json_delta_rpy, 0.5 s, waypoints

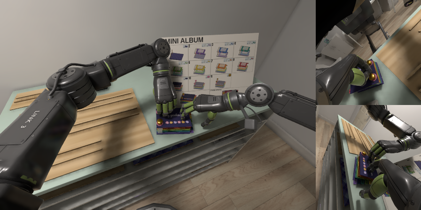R 440 -98 850, 7 26 -96, 18 95 27, 68, tips 15 6 124, 23 88 125, 5 90 126, -10 40 66, -21 39 59. L 461 33 865, -1 -3 -100, 97 26 -2, 0, tips 11 -54 117, 21 -54 124, 4 -59 127, -12 -53 121, -28 -55 110. Base. Head 6 46. Camera 98 7 1270, 70 7 -72, 10 -100 0

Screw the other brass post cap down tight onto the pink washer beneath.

{"right": {"position": {"x": -2.9, "y": -2.4, "z": -19.8}, "rotation": {"roll": -3.2, "pitch": 1.9, "yaw": 0.2}, "grip": 0.54, "thumb": {"thumb_x": 0.1, "thumb_y": 0.1, "thumb_z": 0.0}, "index": {"index_x": 0.7, "index_y": -0.2, "index_z": 0.8}, "middle": {"middle_x": 0.6, "middle_y": -16.5, "middle_z": 0.0}, "ring": {"ring_x": -0.1, "ring_y": 0.2, "ring_z": -0.2}, "little": {"little_x": 0.3, "little_y": 0.0, "little_z": 0.0}}, "left": {"position": {"x": 1.0, "y": 0.7, "z": -0.7}, "rotation": {"roll": 0.5, "pitch": -0.2, "yaw": 13.4}, "grip": 0.34, "thumb": {"thumb_x": 5.4, "thumb_y": 36.0, "thumb_z": 8.2}, "index": {"index_x": 0.0, "index_y": -14.6, "index_z": 2.1}, "middle": {"middle_x": -0.2, "middle_y": -9.4, "middle_z": -0.3}, "ring": {"ring_x": 0.0, "ring_y": -15.2, "ring_z": 0.3}, "little": {"little_x": 0.0, "little_y": -14.9, "little_z": 0.0}}, "base": {"forward": 0.2, "left": 0.1, "turn_left": 0.0}}
